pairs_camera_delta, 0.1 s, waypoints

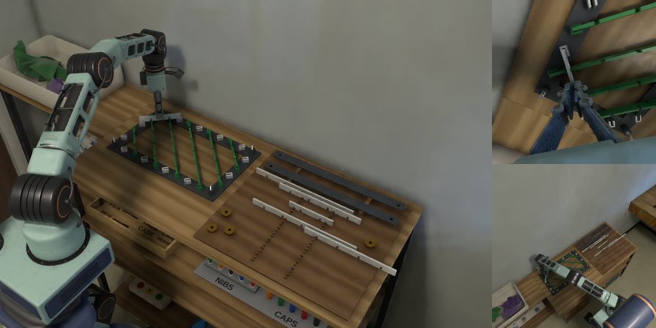R -303 -179 1819, -3 74 67, 19 67 -72, 4. Base. Camera 1147, 0 -74 -67

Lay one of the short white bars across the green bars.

position x=+1 y=+2 z=+2 rotation rx=+0.0 ry=-0.3 rz=+0.4 grip=-4 | base forward=+0 left=+0 turn_left=+0.0
